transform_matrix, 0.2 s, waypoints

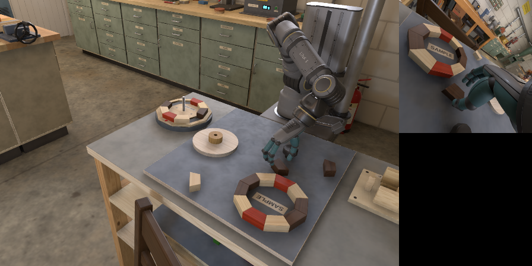R 516 144 53, -1 0 -100, 82 -58 -1, 43, tips 12 11 104, 18 67 105, 3 67 105. Base. Camera 1136 350 535, -66 -52 -55, -63 78 1
matrix: 0.579 0.815 -0.006 0.516 0.815 -0.579 0.000 0.144 -0.003 -0.005 -1.000 0.053; gripper: 0.043; thumb: 0.012 0.011 0.104; index: 0.018 0.067 0.105; middle: 0.003 0.067 0.105
base: 0.000 0.000 0.000

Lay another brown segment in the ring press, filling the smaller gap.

matrix: 0.576 0.818 -0.004 0.516 0.818 -0.575 0.005 0.146 0.002 -0.006 -1.000 0.051; gripper: 0.044
